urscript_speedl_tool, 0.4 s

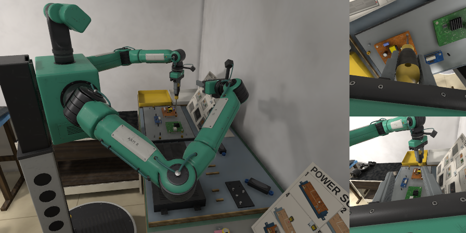R 135 303 941, -41 14 90, 91 0 41, 49. L 25 482 1315, 0 100 -1, -38 -1 -93, 33. Base. Camera 684, 1 45 89, 100 -3 0

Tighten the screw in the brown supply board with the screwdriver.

speedl(in_tool([0.000, 0.000, 0.000, 0.00, 0.00, 0.00]), a=5) # right
rq_move(140) # right
speedl(in_tool([-0.001, -0.005, 0.000, 0.01, 0.02, -2.24]), a=5) # left
rq_move(255) # left
set_base([0.000, 0.000, 0.000])
